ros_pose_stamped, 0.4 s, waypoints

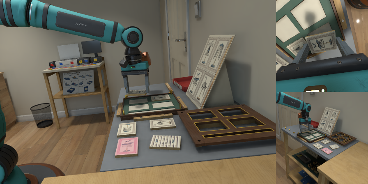R 665 211 63, 0 0 -100, -99 11 0, 80. Camera 801 -584 293, -16 95 -28, 99 13 -11
pose: {position: {x: 0.6646, y: 0.2111, z: 0.0629}, orientation: {x: -0.665, y: 0.747, z: 0.000, w: 0.003}}
gripper: {position: 0.0801}

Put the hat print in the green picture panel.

pose: {position: {x: 0.6638, y: 0.2032, z: 0.0377}, orientation: {x: -0.757, y: 0.653, z: -0.001, w: 0.001}}
gripper: {position: 0.0742}
